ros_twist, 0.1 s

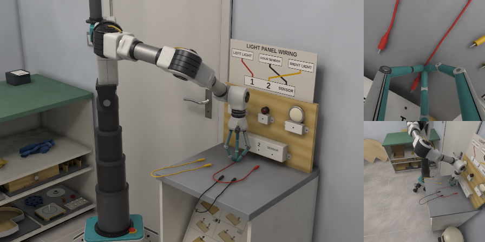R 554 -271 9, 0 0 -100, -72 69 0, 0, tips 0 -8 197, 4 2 196, -4 3 196. Base. Camera 101 -2185 927, 10 93 -35, 99 -11 0

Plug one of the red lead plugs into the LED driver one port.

twist: {linear: {x: -0.044, y: -0.032, z: 0.001}, angular: {x: 0.00, y: 0.00, z: 0.00}}
gripper: {position: 0.000}
thumb: {thumb_x: 0.000, thumb_y: 0.000, thumb_z: 0.000}
index: {index_x: 0.000, index_y: 0.000, index_z: 0.000}
middle: {middle_x: 0.000, middle_y: 0.000, middle_z: 0.000}
cmd_vel: {linear: {x: 0.000, y: 0.000}, angular: {z: 0.00}}
